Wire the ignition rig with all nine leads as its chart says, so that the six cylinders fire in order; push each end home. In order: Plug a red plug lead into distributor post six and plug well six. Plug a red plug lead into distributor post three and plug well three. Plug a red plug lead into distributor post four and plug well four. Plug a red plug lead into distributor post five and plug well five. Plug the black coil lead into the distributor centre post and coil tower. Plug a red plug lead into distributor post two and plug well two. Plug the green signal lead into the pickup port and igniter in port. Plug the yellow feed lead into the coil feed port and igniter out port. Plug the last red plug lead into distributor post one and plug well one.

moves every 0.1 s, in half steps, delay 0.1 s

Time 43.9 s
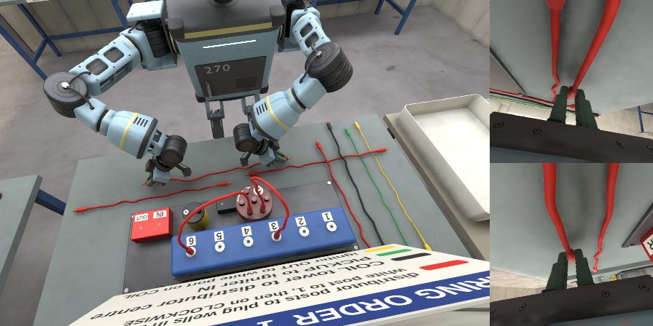C558 R403684348440579488518499402014e371599374 L529683369560579510483501599014e555591383

R517452494504504465500 L494454492495498533500
R518458492506504464500 L496458486494498536500
R520462491506504464500 L496460486494500536500
R523460492506506464500 L496460486494500536500
R526462489506506464500 L499462483494498536500
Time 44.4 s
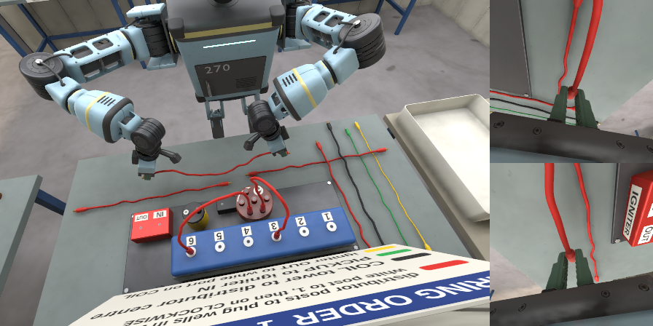C558 R408671346469595494513499401014e359595384 L527670367532595505482501598014e575583391

R531466482504506465500 L500468476493498534500
R541472473503508463500 L504472465493498534500
R549474467501508464500 L508476459493498534500
R553478463501508464500e505498496 L508480455493496534500
R559478460501510464500 L509482452491496535500
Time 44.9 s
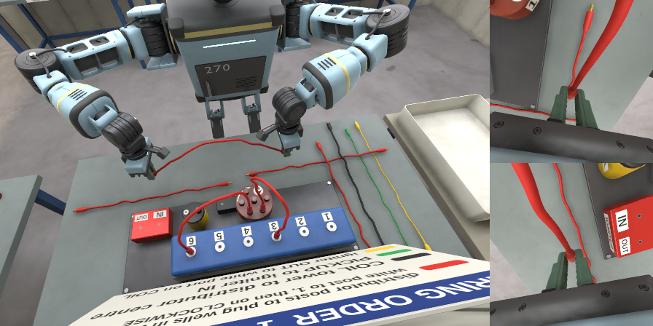C558 R419663339502600498506498400014e357595386 L528662358500600499480501598014e591586400

R558480459500510465500 L510480449491498535500
R558482459500510467500 L510482449493498534500
R564480458500512467500 L504482454492496532500
R572482461497516469500 L497484460492494530500
R579484462495520474500 L487486466493492527500e513516509
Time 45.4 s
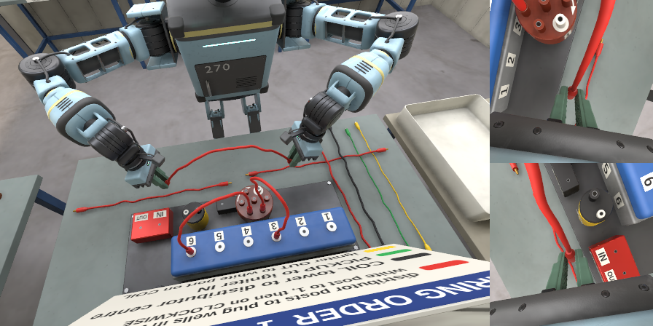C558 R436658328533594497494499400014e362598382 L530657345469595492476501597014e599593405

R586486461496524476500e535500471 L478488475492492526500
R591490459494528476500e541500469 L469490479491492524500
R594488456493528479500e545498469 L460490483493490523500
R595486453493528479500 L452488486494490520500
R593486447491530480500 L445488490493492519500
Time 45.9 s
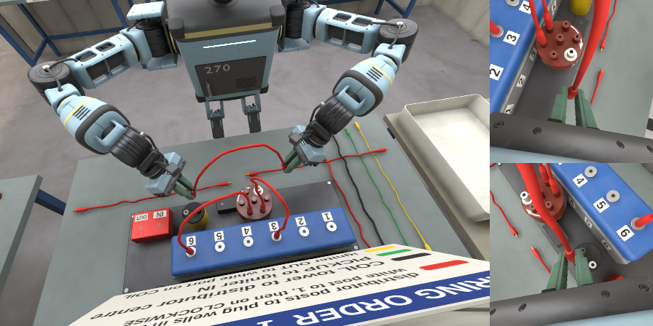C558 R460654316550585481470497405014e374598373 L522653338449584482468501595014e600597405

R591486444491530480500 L439488490493492519500
R590482442493528479500 L435486492494492520500
R589480438493528479500 L435486492493492519500e481500482
R579482442492528482500 L439486492492492517500e482496484
R548488465495518489500 L462490498496496511500e489498490
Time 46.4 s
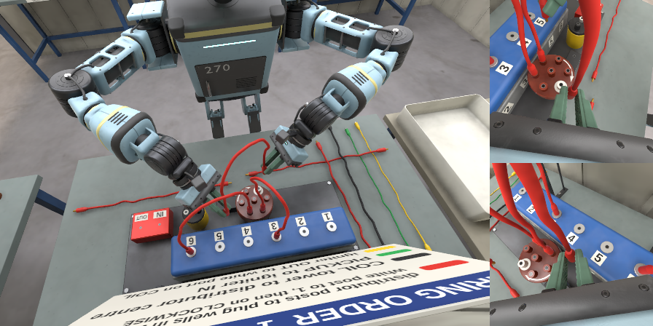C558 R485650300557572461445499416014e392598364 L505650336437573472460501592014e595598401

R517496488 L487500501500498504500
L498500501
hold
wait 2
L502502499
R497500499 L502502499
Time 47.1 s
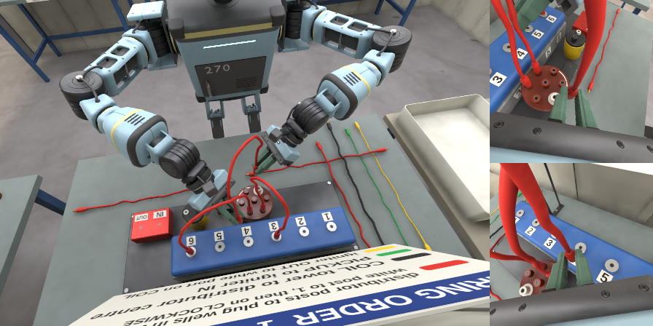C558 R489649297558570457441499419014e394598364 L502649336435570471459500591014e595598401

L502502499
hold
hold
hold
R506510480501500502500 L487508482
R515520460 L475516463499502498500
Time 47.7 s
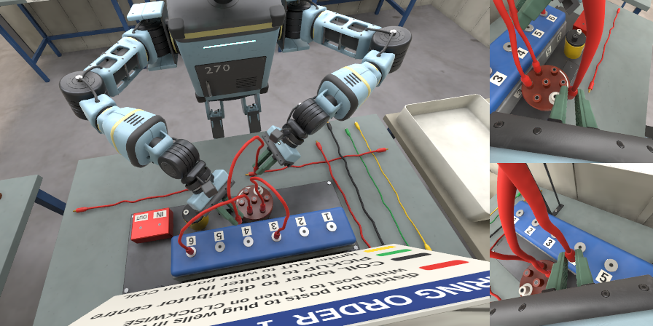C558 R489649297557570457441499419014e396599363 L502650335435570470459500591014e594599399

R523528459503500501500 L465524461
R526528466 L465524470
R520528480 L475524483
R509526491 L488524492
R503516497 L495516498
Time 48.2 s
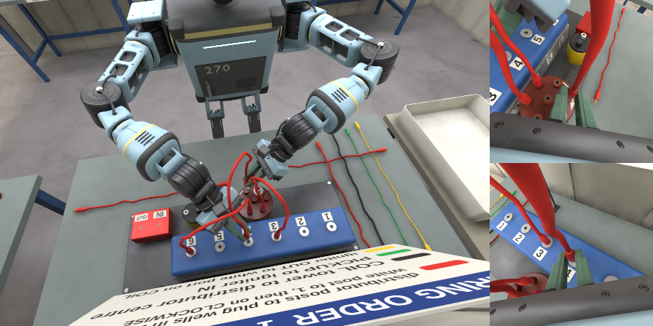C558 R494656288557571458441500419014e405605361 L494656327435571471460501591014e585604393

L498506501
hold
hold
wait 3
R500498500
L500498500
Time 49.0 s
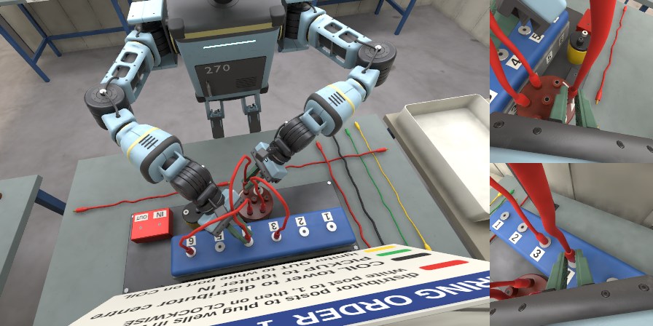C558 R495658288557571458441500419014e406606361 L494658327435571471459501591014e585604393

hold
hold
hold
R500506500 L500506500
R500512500 L500512500
R500516500 L500518500
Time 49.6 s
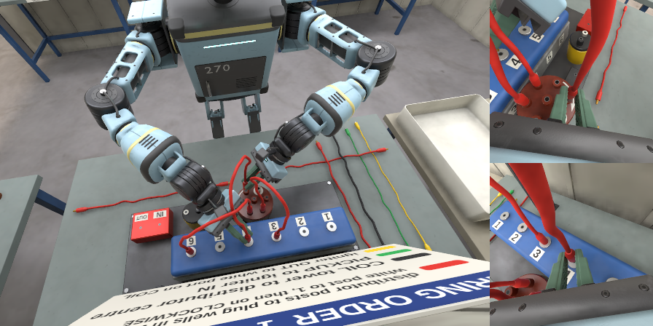C558 R494659288557571458441500419014e406606361 L494659327435571471459501591014e585604393

R500518500 L500520500502500499500
R500524500501500502500 L500524500501500497500
R502528499502500504500 L497528499501500497500
R502536499504500505500e515510500 L499536498503500497500
R502540499e515512500 L499540498503500497500
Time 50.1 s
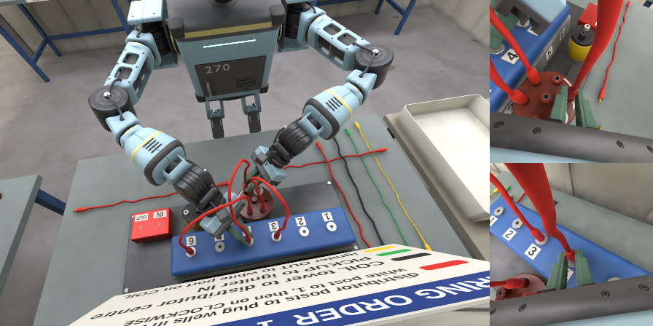C558 R495663288556571458441499419014e407608361 L494663327436571471459501591014e584607392

R500538500e510514498 L497540499
Re507512497
hold
hold
R499516498503498503500 L499516498503502497500
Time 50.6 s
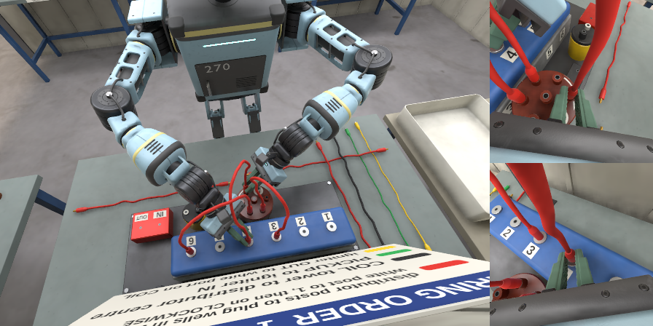C558 R495664288557571458441499419014e407609361 L494664327436570470459501591014e585607393

R500502500502498499500 L500504500502502499500
R500498500 L500500500
L500498500
hold
hold
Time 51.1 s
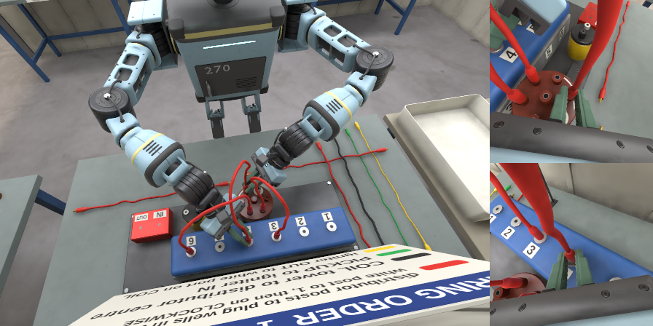C558 R495664288557571459441500419014e407608361 L494664327435571471460501591014e585607393

R500498500500500500510 L500498500500500500510
R500498500500500500508 L500498500500500500508
R498498501
L500502500
R484498509 L513498505
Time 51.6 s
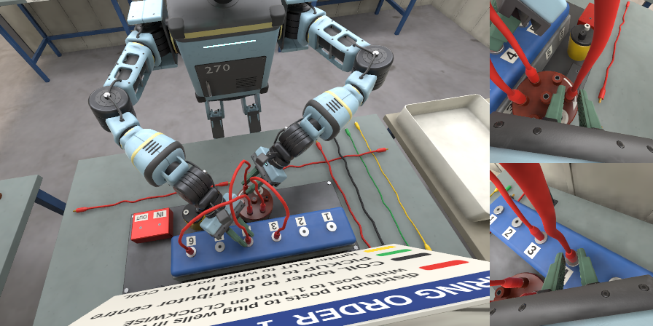C558 R494663288557571459441500419022e406608361 L494663327436571471460501591022e585607393

R459490527501500502500 L540490515499504498500
R440484542500498504500 L557486520498512495500e539492528
R431490551501496508500 L560490517496520491500
R426498551503494512500 L558496511494528487500
R423504552504492514500 L555506506493532485500
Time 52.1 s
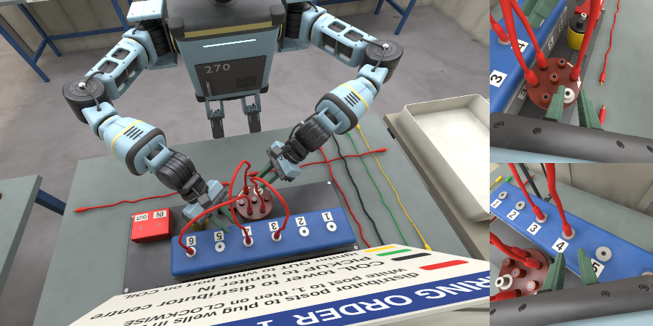C558 R479660299554574460443497418022e388602365 L508661331437574478473506596022e593607399

R422504555505490515500 L555506501493532484500
R421506558506488517500 L555508501493532484500
R421508558506488519500e442480533 L555510501493534484500
R421510558505488522500 L555512500493534484500
R422510557506488524500 L554510498493534484500
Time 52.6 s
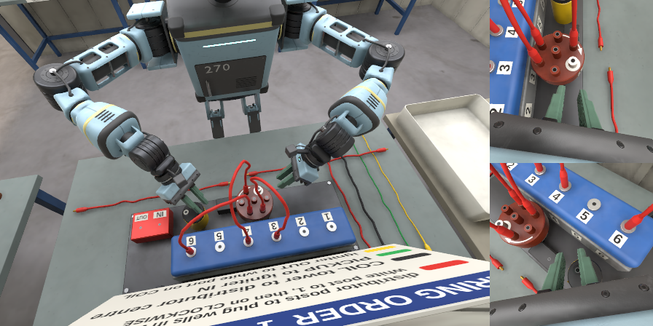C558 R457661314545584468453492412022e371597375 L523662331443582491506515599022e595608400

R423510559506488524500 L556514497493534484500
R425510558506486524500 L556514497493534484500
R424510556507486525500 L556514497493534484500
R425510553507486525500 L555514495491532484500
R425510553507486525500 L556514492491532484500
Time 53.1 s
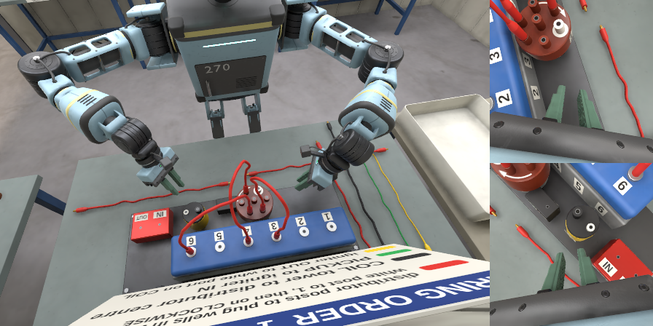C558 R437663330528593478466488407022e358595385 L538666330455589500539519590022e594608399

R427510552508484527500e472492530 L558514493492534482500
R432508548508484527500e477490528 L556514492492534482500e492490493
R435510547508486527500e480494524 L558516492493532484500
R438508543506484528500 L556514492493532484500
R440510542507484530500 L556516492493534484500
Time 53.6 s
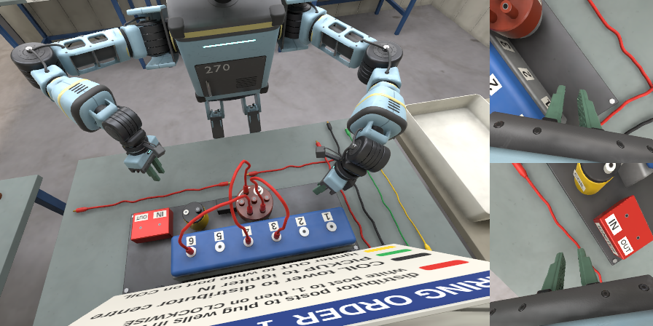C558 R418665344507599486484487402022e352594393 L554670328471595505568517572022e592607398

R443508539507484530500 L555514491493534484500
R448506535507484530500 L555514491493532484500
R451506528509484529500 L557514490491532484500
R458506523509484529500 L558514492491534484500
R462506522508484532500 L555514491493534484500
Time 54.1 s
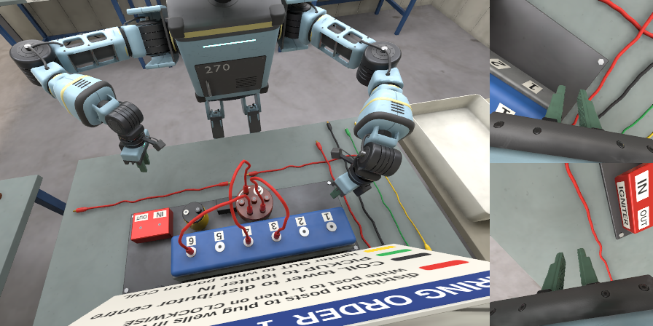C558 R404667353481598492502492400022e350594395 L569674326487599504589510545022e592607398

R463506521508482532500 L554514489492532482500
R463504519508482532500 L554514489492532482500
R472502515504486524500e507506490 L542508492494526487500
R488500508e501508497 L521504497e503496501
R496500502501500502500 L504502500499502498500e498494501
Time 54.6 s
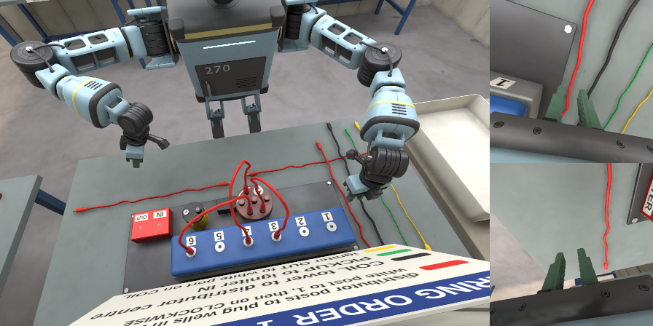C558 R396668357460591493516500401022e351595393 L581678324499600501598500522022e593608398

hold
hold
hold
L500538500500502500497
L500576500500506500500
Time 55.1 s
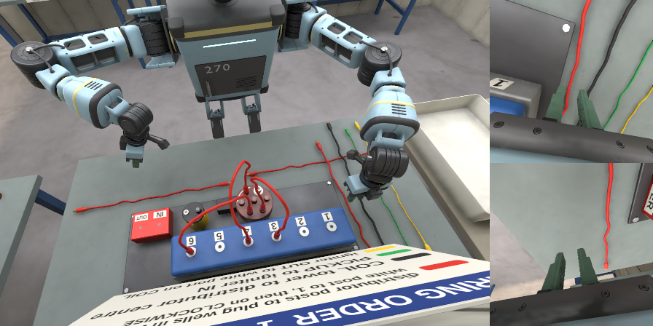C558 R396668357460592493516500401022e352594393 L581680323500600500598500521022e592609398

L500574500
L502542499
L500526500
L498520501
L500512500
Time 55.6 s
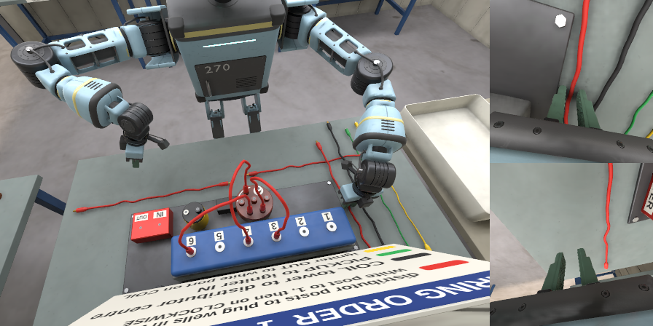C558 R396668357460592493516500401022e352594393 L581692323500600500598500519019e589616396

hold
hold
L502502499500500500481
hold
hold
R500500500
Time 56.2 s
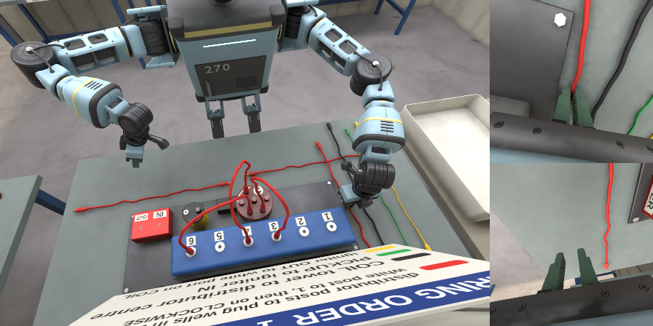C558 R396668357460592493516500401022e352594393 L581693323500600500598500519006e589616396

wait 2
L500466504
L499428507
L498408510
L498410514
L497406517
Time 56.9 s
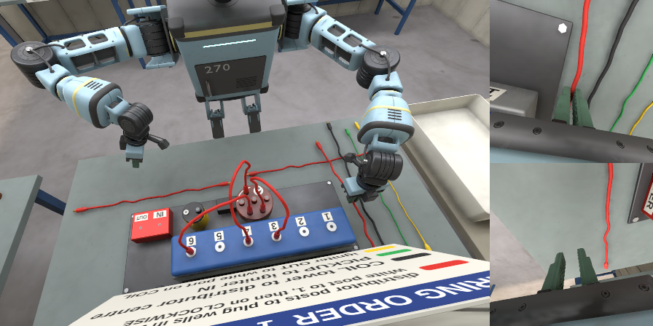C558 R396668357460592493516500401022e352594393 L581678325500600500598500519006e595607400

L496402521
L495398528500498500500e522442525
L493398534500494500500e520442526
L490402537502488499500e519456529
L488408541502482499500e518460529
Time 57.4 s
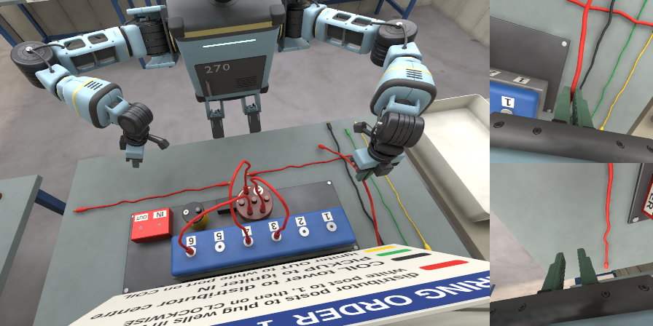C558 R396668357460592493516500401022e352594393 L579650332500600499598500522006e601593407

L478414543500476500500
L465422544500472500500
L447444543503468501500
L433456541501464502500
L424474541500464500500
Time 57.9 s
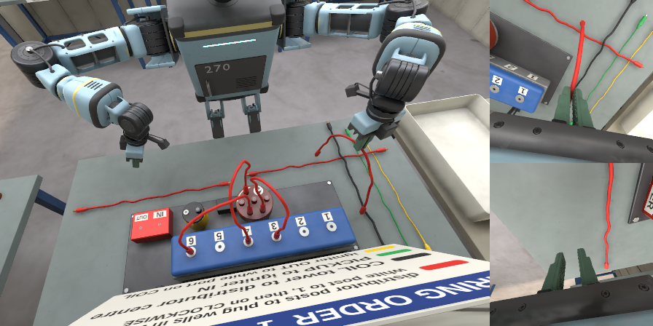C558 R396668357460592493516500401022e352594393 L570630344500600500589500547006e603584413

L421486538500464500500
L415494536501462502500e482480488
L414496534501462502500e480474489
L413500537500462500500
L413498535500462500500
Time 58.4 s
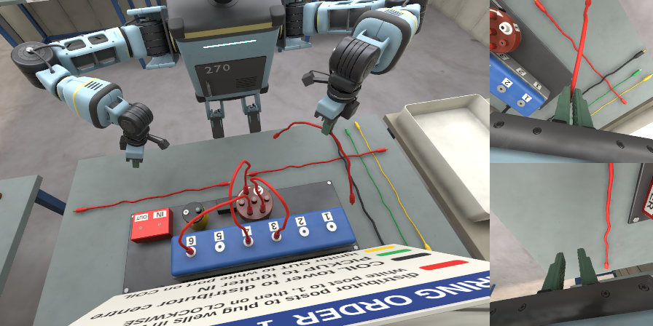C558 R396668357460592493516500401022e352594393 L547627355500600500567500574006e598578410

L414500534500462500500
L414500534499462503500
L415500536499462503500
L415498536501464502500e455470478
L414498534500464500500
